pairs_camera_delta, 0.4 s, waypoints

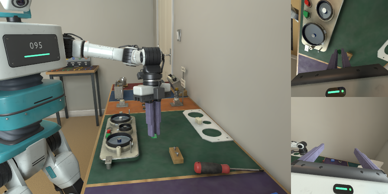R -208 -187 286, 100 2 7, 6 18 -98, 128. L 30 122 695, 4 99 16, 80 -13 58, 15. Base. Camera 395, -3 -96 -29

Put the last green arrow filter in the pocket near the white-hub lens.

R: position x=+0 y=+0 z=+0 | L: position x=-14 y=-8 z=+13 rotation rx=+1.7 ry=+28.1 rz=+3.5 grip=-5 | base forward=+0 left=+0 turn_left=+0.0
